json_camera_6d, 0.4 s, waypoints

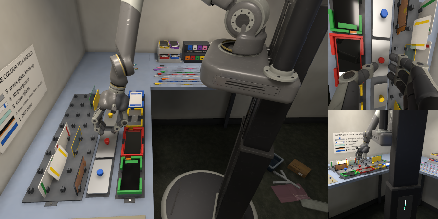R -235 77 906, -30 86 42, -95 -21 -23, 25, tips 0 -25 176, 30 23 178, 0 23 178, -30 23 178. Base. Camera 712, 4 -80 -59
{"arm": {"position": [-0.235, 0.077, 0.906], "rotation": [0.111, 0.471, -0.875, -0.949, -0.211, -0.234], "gripper": 0.025, "thumb": [0.000, -0.025, 0.176], "index": [0.030, 0.023, 0.178], "middle": [0.000, 0.023, 0.178], "ring": [-0.030, 0.023, 0.178]}, "base": [0.000, 0.000, 0.000]}

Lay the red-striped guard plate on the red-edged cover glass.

{"arm": {"position": [-0.388, 0.072, 0.886], "rotation": [0.102, 0.480, -0.871, -0.970, -0.145, -0.194], "gripper": 0.025, "thumb": [0.000, -0.025, 0.176], "index": [0.030, 0.023, 0.178], "middle": [0.000, 0.022, 0.178], "ring": [-0.030, 0.023, 0.178]}, "base": [0.000, 0.000, 0.000]}
